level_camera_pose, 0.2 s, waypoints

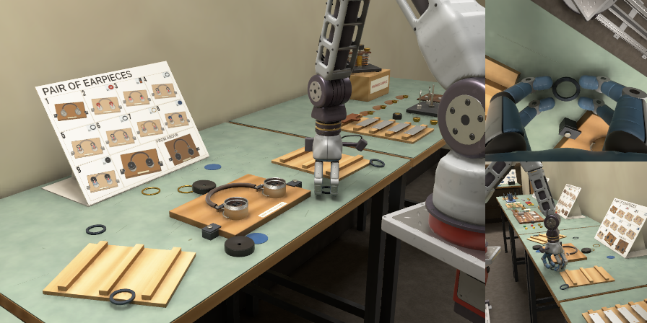R 191 519 1216, 0 100 0, -15 0 -99, 35, tips 19 -26 130, 18 26 130, -18 26 131, -18 -26 131. Camera 1336, -1 34 94, 100 2 0
R548630554500600500485500401035t500500500i500500500m500500500r500500500

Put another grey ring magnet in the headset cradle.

R548630554500600500485500401027t500505500i500495500m500495500r500505500
